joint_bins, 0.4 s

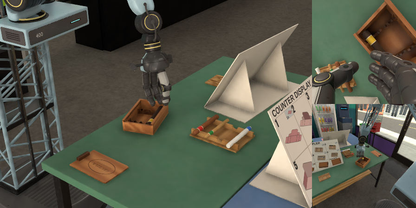R joints -7 40 -2 117 -51 11 -94, 705 14 107, 28 -15 -95, -81 49 -31, 23, tips 0 -24 176, 30 22 178, 0 22 179, -30 22 178. Torso joints 605. Base. Camera 1597 -1249 893, -52 72 -46, 82 57 -4

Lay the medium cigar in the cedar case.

129 147 136 73 211 199 189 38 128 128 128 128 128 128 128 128 128 128 128 128 128 128 128 128
